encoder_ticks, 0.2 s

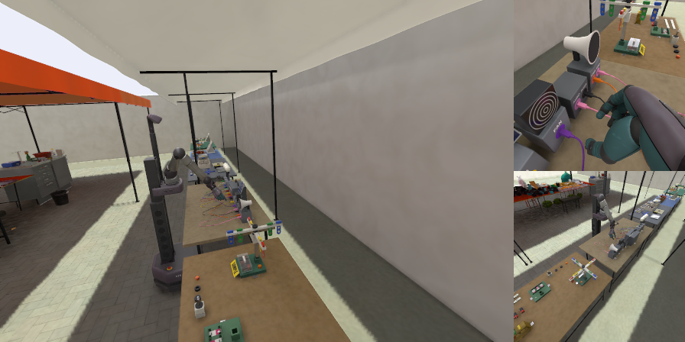R joints 65 52 39 113 43 -43 -2, 510 -318 132, 56 2 -83, 3 -100 0, 21, tips 15 21 124, 15 72 126, 6 44 74, -10 40 66, -22 39 59. Torso joints 746. Base. Camera 266 -2136 882, 28 92 -27, 95 -31 -5
2793,2636,2491,3338,2543,1560,2023,21,15,21,124,15,72,126,6,44,74,-10,40,66,-22,39,59,746,0,0,2048

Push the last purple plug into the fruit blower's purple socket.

2869,2537,2520,3424,2550,1600,2025,22,16,21,124,15,72,125,6,44,74,-10,40,66,-22,39,59,746,0,0,2048
